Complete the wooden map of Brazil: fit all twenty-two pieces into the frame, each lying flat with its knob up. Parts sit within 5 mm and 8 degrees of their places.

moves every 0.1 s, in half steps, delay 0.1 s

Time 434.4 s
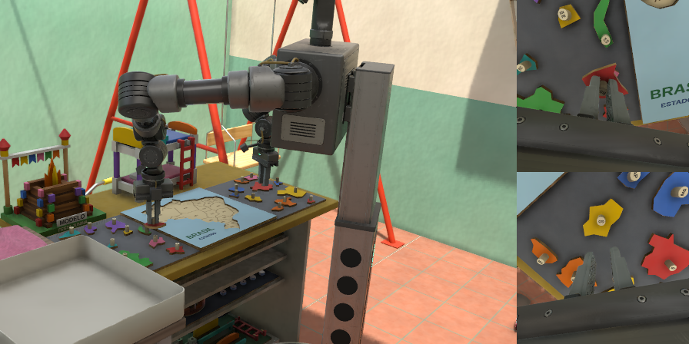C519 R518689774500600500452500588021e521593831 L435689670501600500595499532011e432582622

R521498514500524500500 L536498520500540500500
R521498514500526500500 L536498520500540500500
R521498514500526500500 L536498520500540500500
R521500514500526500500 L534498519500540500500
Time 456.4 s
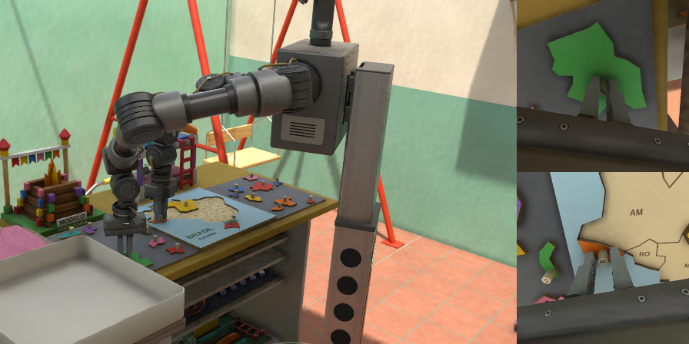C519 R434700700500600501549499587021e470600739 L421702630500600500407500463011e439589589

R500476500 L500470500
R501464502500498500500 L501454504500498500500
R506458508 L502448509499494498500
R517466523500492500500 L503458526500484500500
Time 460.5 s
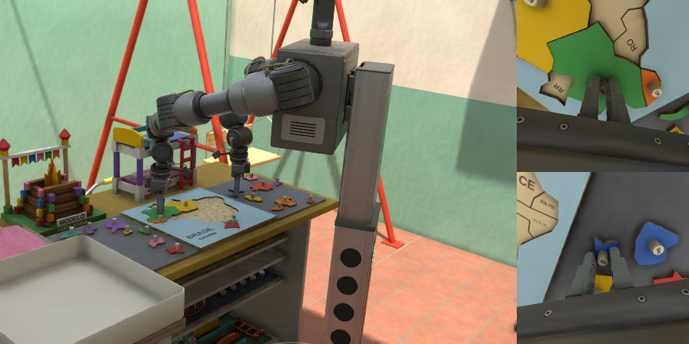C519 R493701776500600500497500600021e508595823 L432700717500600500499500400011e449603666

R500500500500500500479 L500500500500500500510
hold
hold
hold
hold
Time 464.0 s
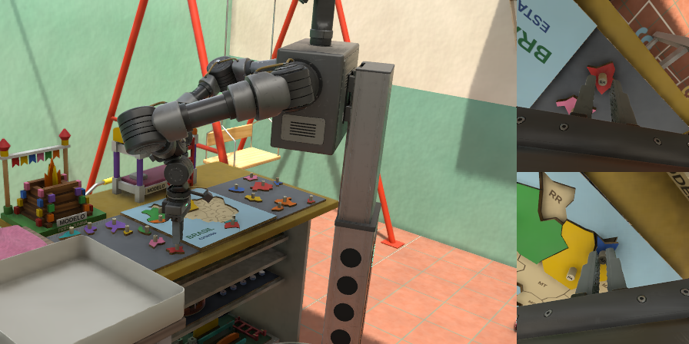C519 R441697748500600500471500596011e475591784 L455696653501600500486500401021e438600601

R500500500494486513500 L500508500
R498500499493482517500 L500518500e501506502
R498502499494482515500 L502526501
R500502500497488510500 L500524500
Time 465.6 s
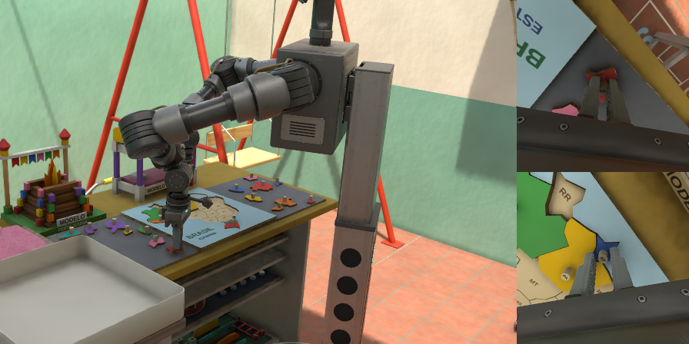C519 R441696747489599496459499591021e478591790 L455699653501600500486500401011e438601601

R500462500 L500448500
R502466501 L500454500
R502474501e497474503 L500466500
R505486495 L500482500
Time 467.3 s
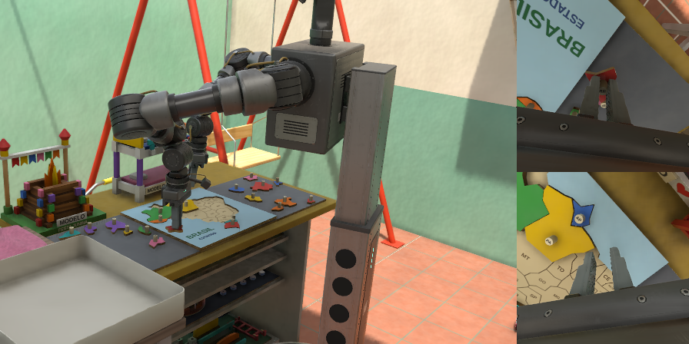C519 R455689763488599497473499596021e496585803 L452689670501600500470500405011e425595621

B499500432
L500500500 B499500436
B499500445
L500500500 B499500456
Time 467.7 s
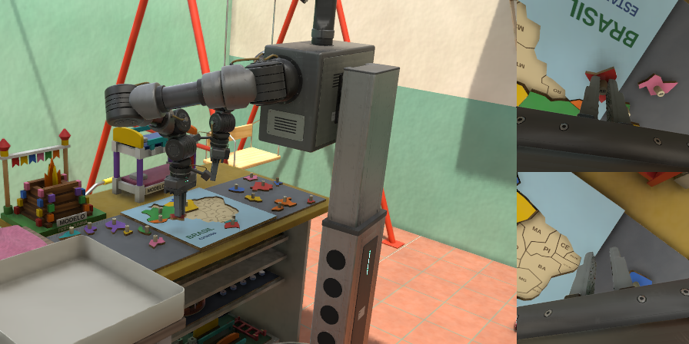C519 R474689781488599500492499600021e521585813 L452689691501600500453500412011e417595648

B500500470
R499498498 L499500496 B500500487
R497498497
hold
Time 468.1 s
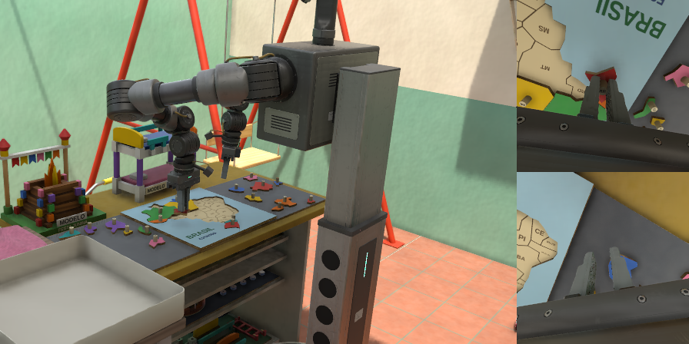C519 R479689786488599500498500600021e529585815 L453689697501600500448500415011e415595656

hold
hold
hold
hold
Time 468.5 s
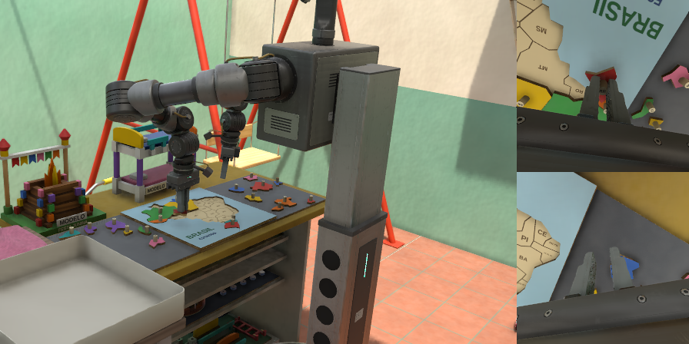C519 R479689786488599500498499600021e528585815 L453689697501600500448500415011e415595656

L501500498
hold
hold
R500500500
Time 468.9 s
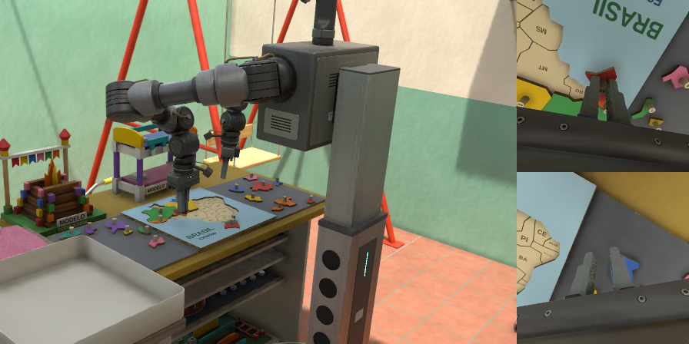C519 R479689786488599500498499600021e528585815 L453689696501600500448500415011e415595656

L500500500500498500500
R502500499500506500500 L497500503500486500500
R507500498501512498500 L494500507500474500500
R512498495501516498500 L493498512500464500500
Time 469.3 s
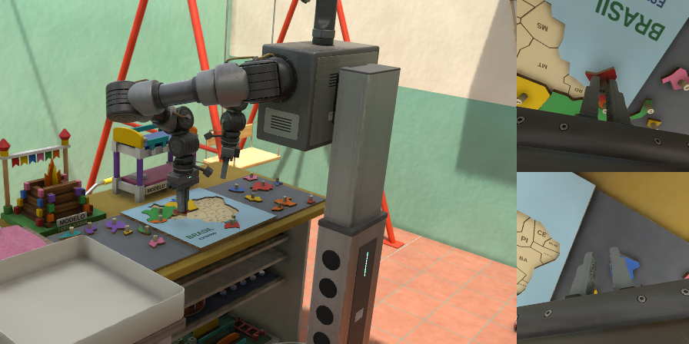C519 R479689786488599501502499600021e528585815 L452689697501600500456500410011e415595655

R514498493501516498500 L489498518500460500500
R516498494501518498500 L487498519500458500500
R515498492499518498500 L487498519500460500500
R515498492499518498500 L487496519500460500500
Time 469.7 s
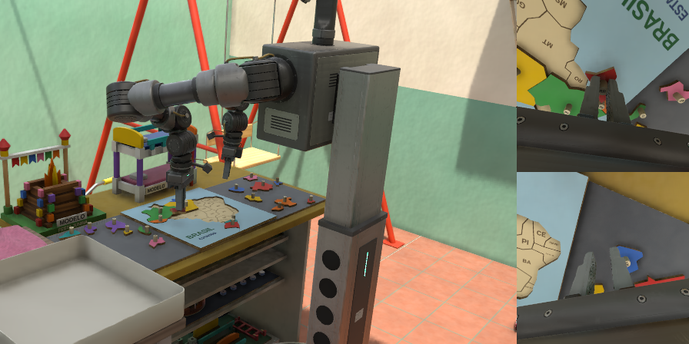C519 R482689784490599502514499599021e529586815 L450689701501600500483500401011e416595656

R515498492500516500500 L485498519500460500500
R517498492500516500500 L485498519500460500500
R517498492499518498500 L487498519502458501500
R517498492499518498500 L487498519501460502500
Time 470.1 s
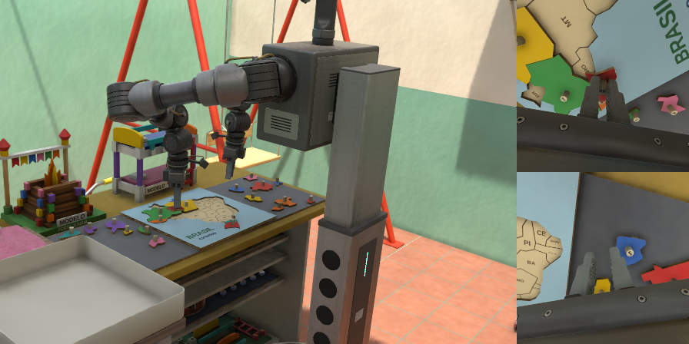C519 R485688783491600503526500597021e530586816 L447688704501600501512500401011e416596657

R515498492501518498500 L487498519500460500500
R515498492501516498500 L487498519500460500500e501496511
R515500492499516498500 L485498519500458500500e501494511
R517500492499516498500 L485498517500460500500e500484516
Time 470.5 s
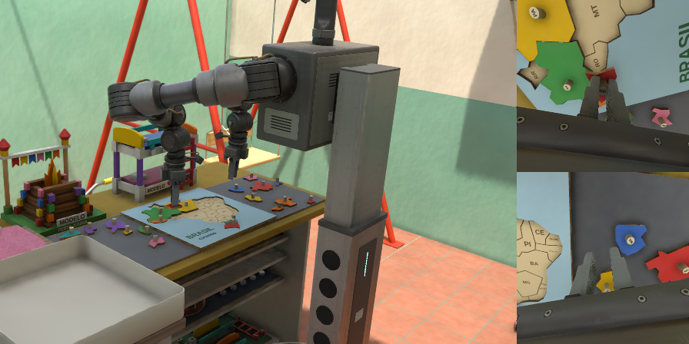C519 R488688781493600504537499593021e530587816 L444688708501600501540500408011e416595659

R517500492499518498500 L487498519500460500500e499482518
R517498492501518498500 L487500519500460500500e500488515
R517498492501518498500 L487500519500458500500
R515500492498516499500 L485500517500458500500
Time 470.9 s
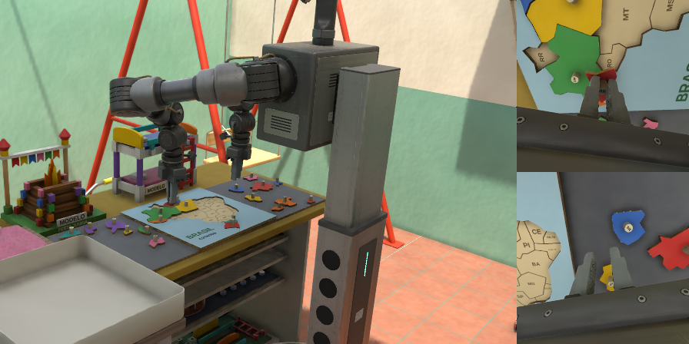C519 R492688779494600504548499587021e530588816 L441688712501600501564500423011e416593662

R515500492498516499500 L485500517500460500500
R515500492499518498500 L487498519500460500500
R517500492499518498500 L486500521500460500500
R517502492499518498500 L487500519502458501500
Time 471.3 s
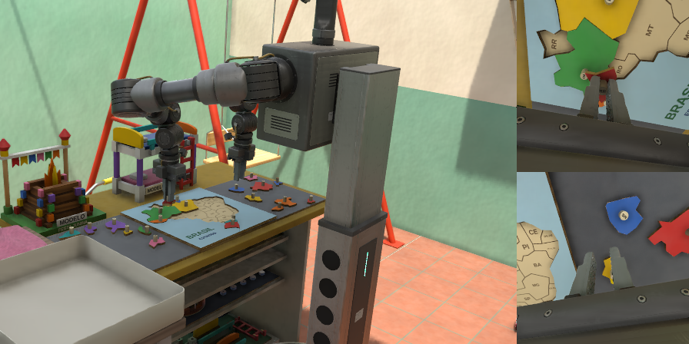C519 R495688778496600503559500581021e531589816 L438688716501600501583500445011e417594664

R517502492501518498500 L485502517500460500500
R515502492500516500500 L487500517500460500500
R515500492498516499500 L487500519500460500500
R517500492498518499500 L487502519499458502500
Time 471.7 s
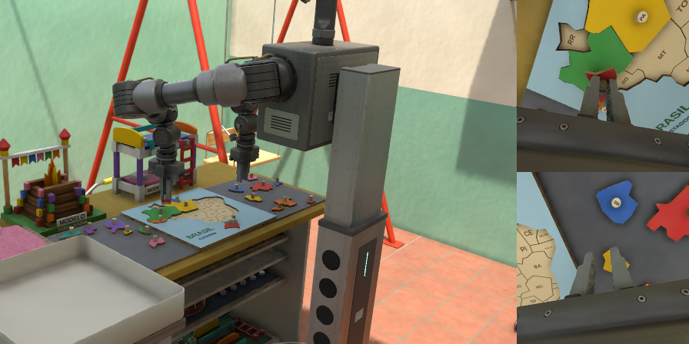C519 R498688776497600503568500573021e532590817 L435688720500600501596500471011e418596666

R515502492499518498500 L487502519500458500500e506500518
R515502492499516498500 L485502517500460500500e502486517
R515502490499516498500 L483502518502460501500e502484517
R515502490498518499500 L485502519502460501500
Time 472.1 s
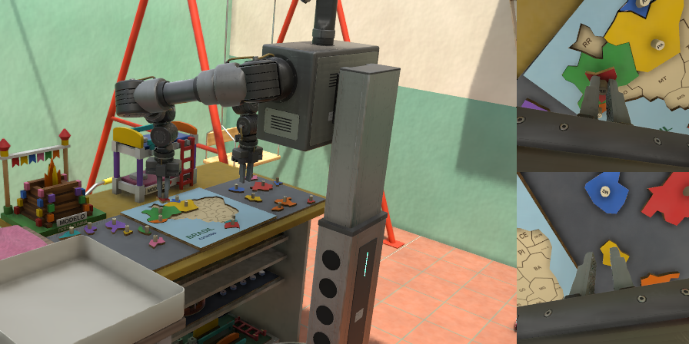C519 R501688774499600503576499565021e533592817 L432689723500600501600500500011e419594669

R515504492498518499500 L487502519500458500500
R517504492498518499500 L487502519500458500500
R517502492498516499500 L487502519500460500500
R515502492499518498500 L487502517500460500500
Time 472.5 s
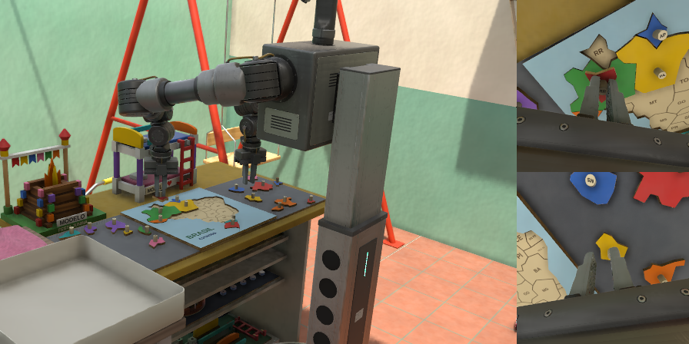C519 R504689773499600501584500554021e534593817 L429689727500600501596500529011e420596672

R515502492499518498500 L487502517500460500500
R515504492498516499500 L485504517499460502500
R517504492500516500500 L485504519500458500500
R512504493500516500500 L490502516500462500500
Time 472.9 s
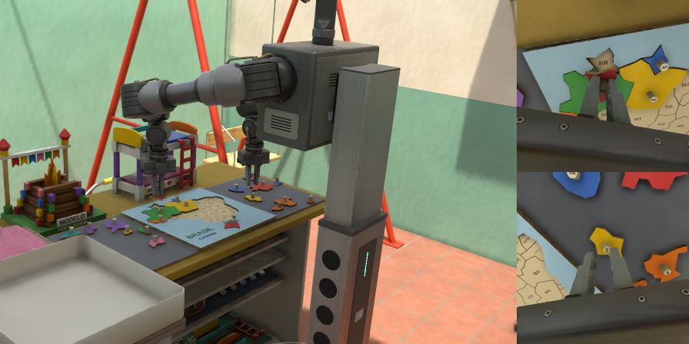C519 R507690771500600501590500544021e535595818 L426690731499600501584500555011e422598675

R510504494498514499500 L491504510500466500500
R505510497498510499500e500500500 L495510505501478502500
R502518499e499506498 L498520501502488501500
R500522500e499512496 L499528502500496500500
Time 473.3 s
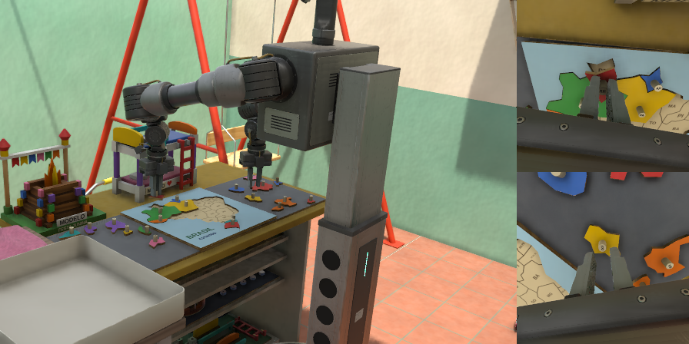C519 R508692770500600500593500537021e535596818 L425692732499600501573500568011e423600676

R500522500e503516497 L500532500
R500516500500500500500e503514497 L502524501
R502510501 L500514500
R500504500
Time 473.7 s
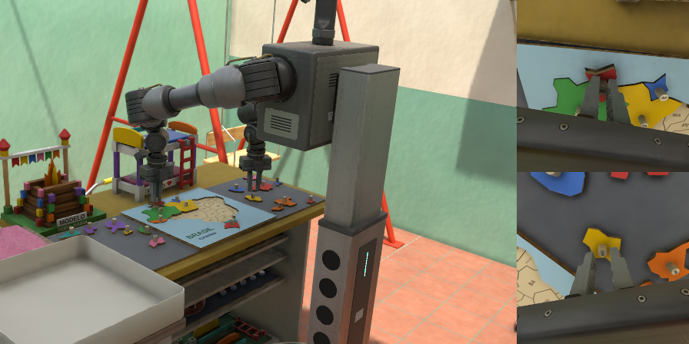C519 R508695770501600500593500537021e536599817 L425697733499600500573500569011e425603677

hold
hold
hold
R501504498 L502502501
R501508496 L502504501
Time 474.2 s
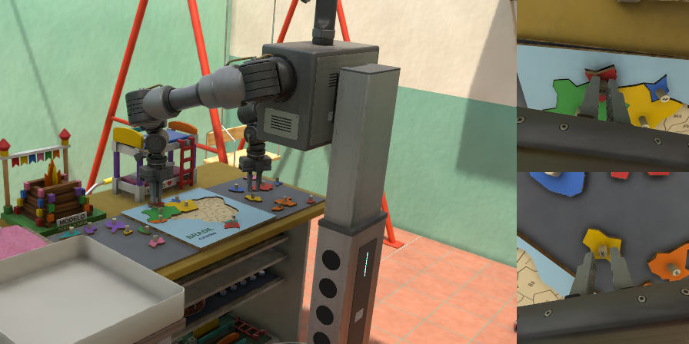C519 R508696770500600500593500537021e536599817 L425697733499600501573500569011e425603677

R501518498 L502510499
R500526500 L501514498
R500526500 L500514500
R500518500 L500510500
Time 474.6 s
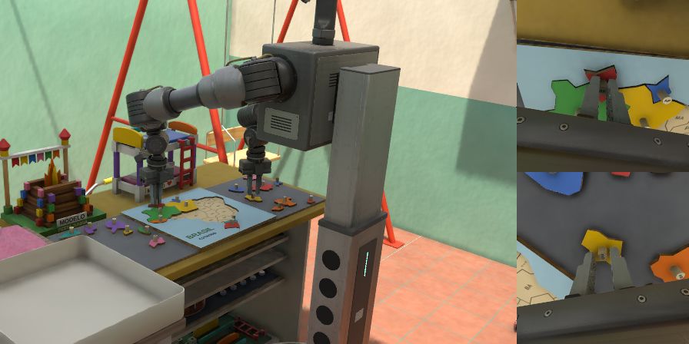C519 R508700770501600500593499537021e536602816 L425700732499600500573500569011e426604678

R500510500 L500504500
hold
hold
hold
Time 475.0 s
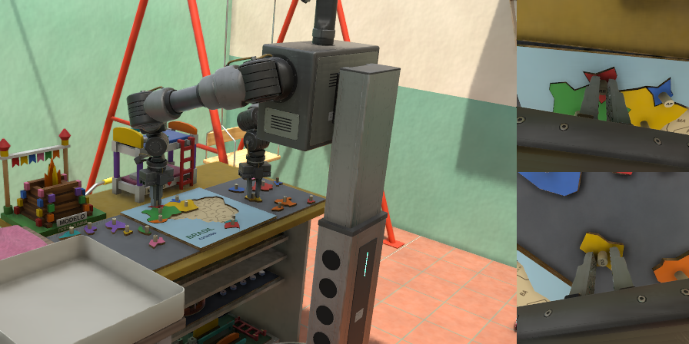C519 R508702770501600500593500537021e536603816 L425700732499600501573500569011e426605678

R500498500500500500479 L500500500500500500510
hold
R500500500
hold
hold
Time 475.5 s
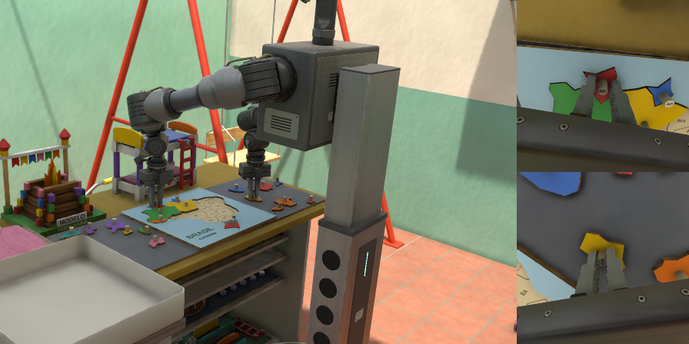C519 R508701770500600500593500537011e536603816 L425700732499600501573500569021e426605678

hold
R500494500 L500494500
R500480500 L500482500
R500462500 L500466500e488476497
R501450498500498500500 L501456498e485468494
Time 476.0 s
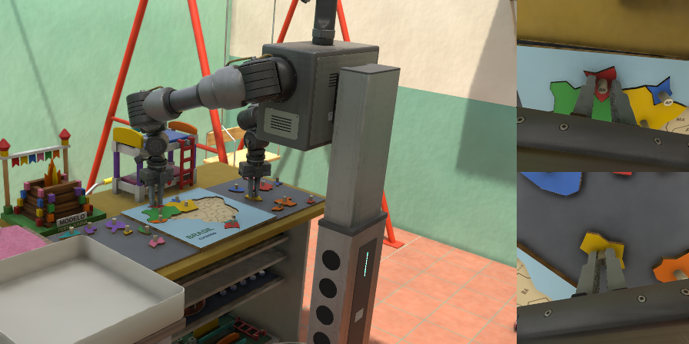C519 R508699770500600500593500537010e536601816 L425698733499600501573500569021e425603677

R497452495500488500500 L498458493500502500500
R492466490501476498500 L497470487500504500500
R486480482500466500500 L496482478500506500500
R480490476500460500500 L492490469500506500500
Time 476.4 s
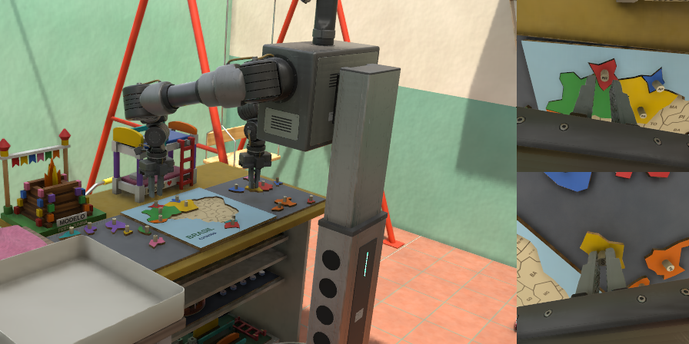C519 R507691769501600500588499547010e533595816 L425691731499600501574500567021e422598674

R477494471500460500500 L491496464501508498500
R477496471500460500500 L491496463501508498500
R477496471500460500500e465490474 L492496461498508499500
R477496471500458500500e464490472 L492496461498506499500
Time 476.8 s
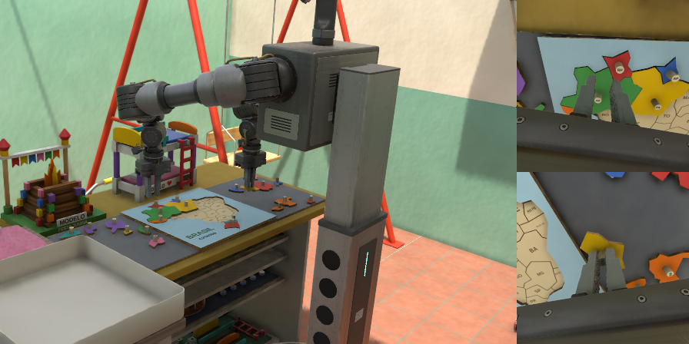C519 R503689763501600500571499570010e526594811 L423690724499600501577500563021e419597667

R477498471500460500500e466490472 L491498463500506500500
R477498471500460500500 L491498463500508500500
R475496469499460502500 L491498463500508500500
R477496469499460502500 L491498463500506500500
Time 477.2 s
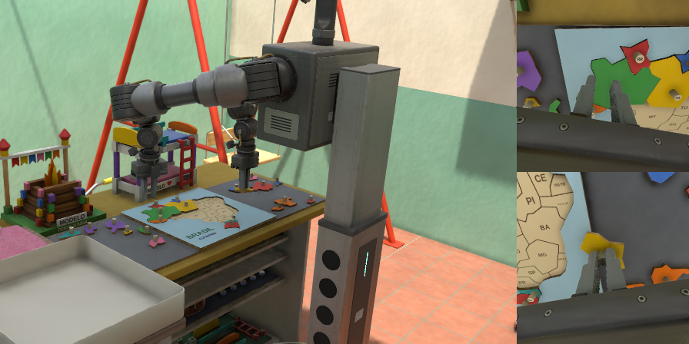C519 R498689757501600500548499588010e520593805 L421689716499600501581500559021e417596659

R477498471500460500500 L491498463500506500500
R477498471500458500500 L489498462500508500500
R475498470500458500500 L490498460500508500500
R477498469500460500500 L491500463500508500500
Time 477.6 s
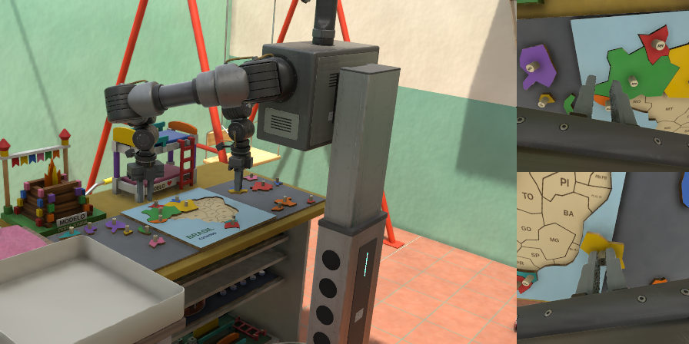C519 R493688751500600500521500598010e514592799 L419689708499600501583500555021e415596651

R477500469500460500500 L491500463498508499500
R477500471500460500500 L491500463498506499500
R474500472500460500500 L491500463500506500500
R477500471499460502500 L491500463500506500500
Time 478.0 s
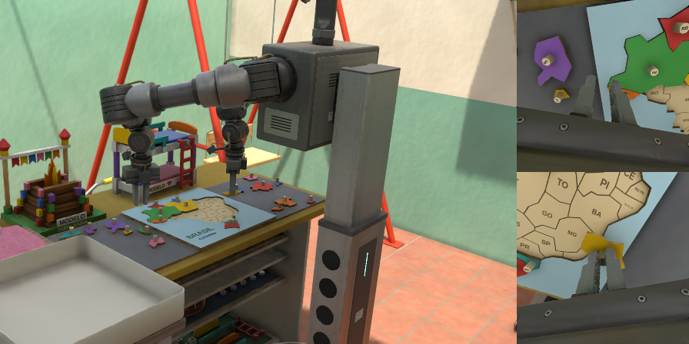C519 R488688745500600500493500600011e509591793 L417689701499600500586500551021e414595644

R477500469499460502500 L491500463500508500500
R477502471500460500500 L492500461500508500500e497490466
R475502470500460500500 L490502460500508500500e497488464
R477502469500460500500 L491502463501506498500
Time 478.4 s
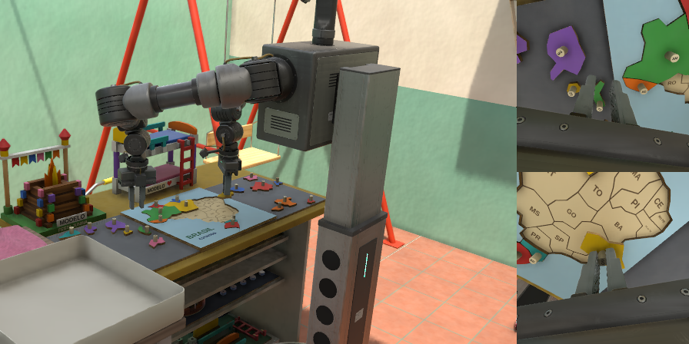C519 R484689739500600500465500594011e505590786 L416689693499600501589500546021e414593637

R477502471500458500500 L491504463501506498500
R477502471500460500500 L491504463500506500500
R477502469499460502500 L491502463500508500500
R477502471499460502500 L491502463498508499500
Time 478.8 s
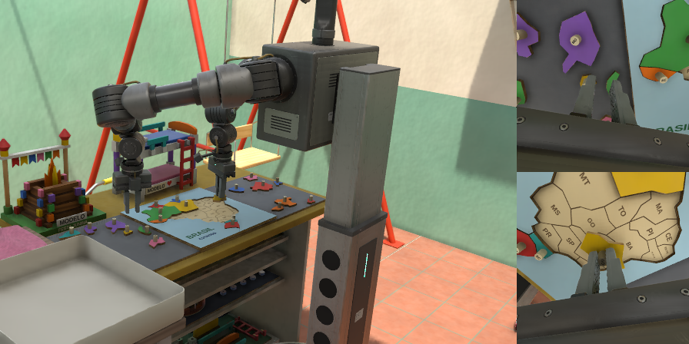C519 R479689733500600500440500580011e501588779 L414690685500600501591500542021e414593630

R478504475500460500500e489506470 L492504467498508499500
R483504479500464500500e494510478 L493504473500506500500
R491508487500474500500e497512487 L496508484500504500500
R495516495499484502500e500520492 L498514491
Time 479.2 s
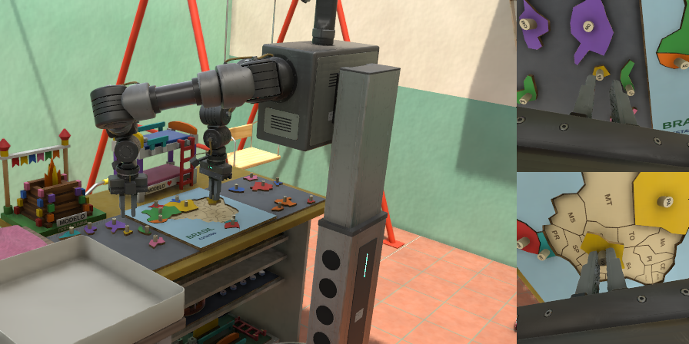C519 R475690728500600500421500561011e499590774 L412690679500600500593499538021e415592625

R498524499e507536498 L501520498
R500532500500498500500e509542496 L500522500
R502532501 L500520500
R500520500 L500514500
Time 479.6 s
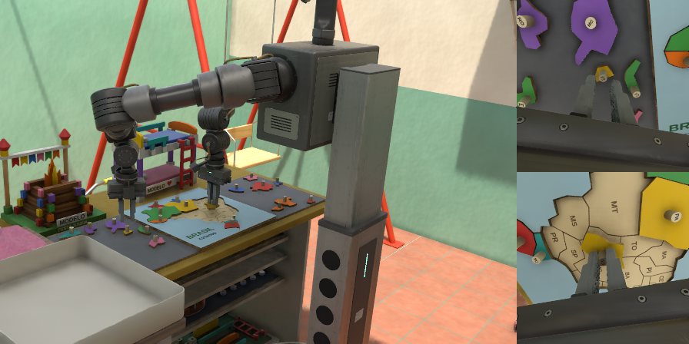C519 R474695728500600500418500557011e501597773 L412694678500600500593500537021e415595626

R500508500
L502502501
hold
hold
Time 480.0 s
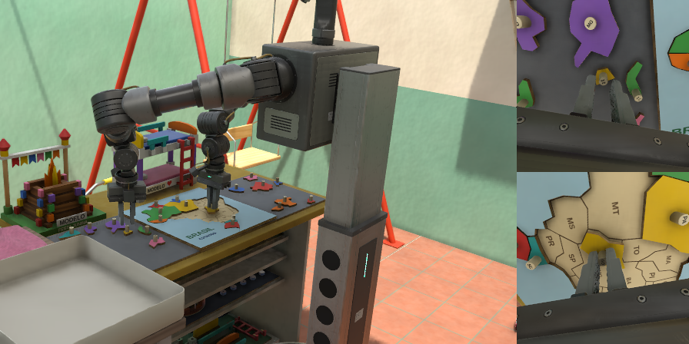C519 R474697727499600500418499557011e501597773 L412696678500600500593500537021e415595626

hold
L500504500
R502500501500498500500 L500508500
R502502501 L500518500
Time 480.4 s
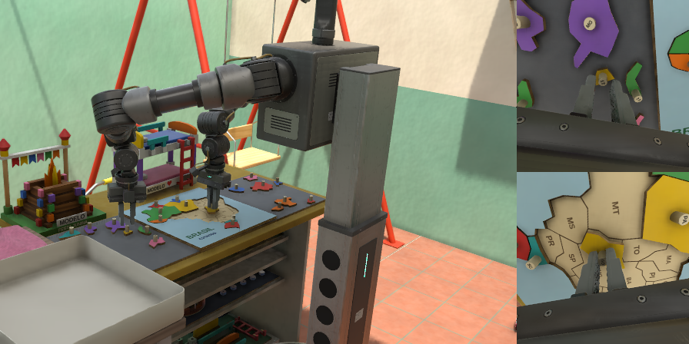C519 R474697728499600500418499557011e501597773 L412697678500600500593500537021e415596626

R501506502 L500524500
R500510500 L500524500
R500514500 L500518500
R500512500 L502510501
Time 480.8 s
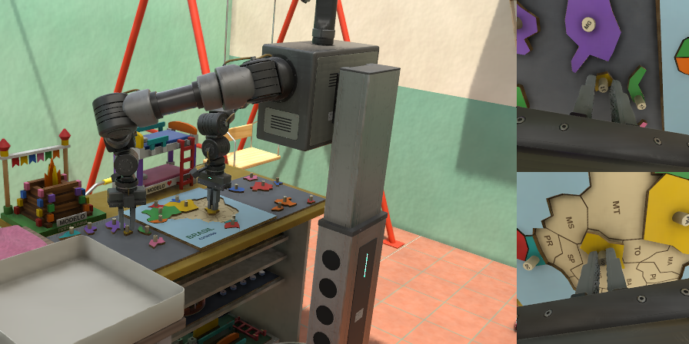C519 R474699728500600500418500557011e501599773 L412701678500600500593500537021e416598627

R500508500
R500504500
hold
hold
R500500500500500500510 L500500500500502500479
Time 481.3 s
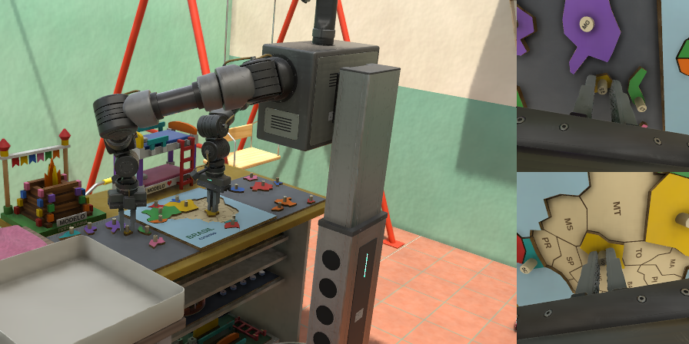C519 R474700728500600500418499557011e501599772 L412701678500600500593500537021e416599627

R500498500 L500498500
R500488500 L500486500
R502474501 L500470500
R501460502 L501456502
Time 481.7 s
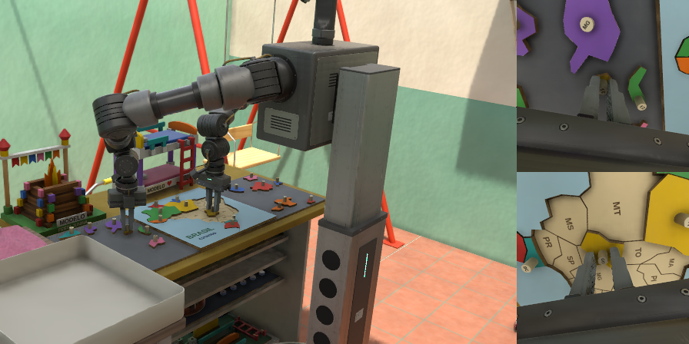C519 R474698728500600500418499557021e501598773 L412699678500600500593500536010e415597627

R506456508 L506450508
R515464523500502500500 L517458523
R528476543500506500500 L531472539500502500500
R543486570500508500500 L547486564e495502559
